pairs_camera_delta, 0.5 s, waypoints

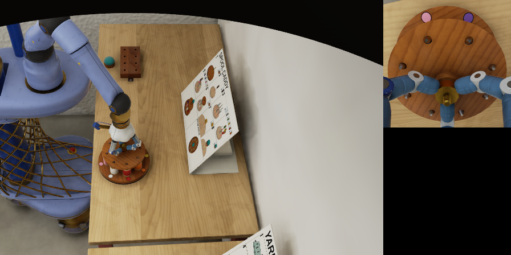R -252 77 1734, -6 62 78, 59 -61 53, 22, tips 0 -19 132, 16 9 132, -16 10 132. Base. Camera 1512, 7 -62 -78

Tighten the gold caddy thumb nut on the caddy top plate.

position x=+0 y=-1 z=+0 rotation rx=-3.7 ry=+38.4 rz=+48.2 grip=-15 thumb thumb_x=+0 thumb_y=+5 thumb_z=-3 index index_x=-7 index_y=-3 index_z=-4 middle middle_x=+6 middle_y=-4 middle_z=-4
